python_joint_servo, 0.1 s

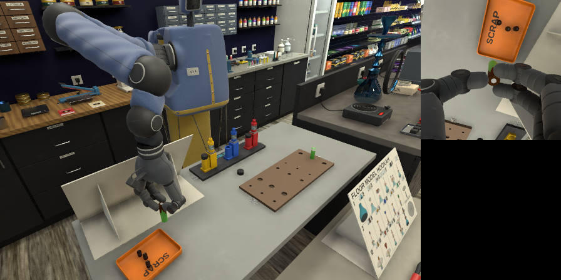R joints 119 40 -133 78 -72 26 -88, 885 -467 177, -1 1 -100, -85 -53 1, 5, tips 0 -15 158, 15 13 160, -15 14 160. Torso joints 688. Base. Camera 1379 -538 640, -80 37 -48, 44 89 -5
arm.servo_j([2.079, 0.700, -2.327, 1.366, -1.251, 0.460, -1.537])
arm.gripper.move(0.005)
arm.move_thumb(0.000, -0.015, 0.158)
arm.move_index(0.015, 0.013, 0.160)
arm.move_middle(-0.015, 0.014, 0.160)
torso.move(0.688)
base.move(0.000, 0.000, 0.000)

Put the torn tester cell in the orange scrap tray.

arm.servo_j([2.064, 0.711, -2.347, 1.314, -1.245, 0.461, -1.594])
arm.gripper.move(0.000)
arm.move_thumb(0.000, -0.012, 0.157)
arm.move_index(0.015, 0.010, 0.158)
arm.move_middle(-0.015, 0.010, 0.159)
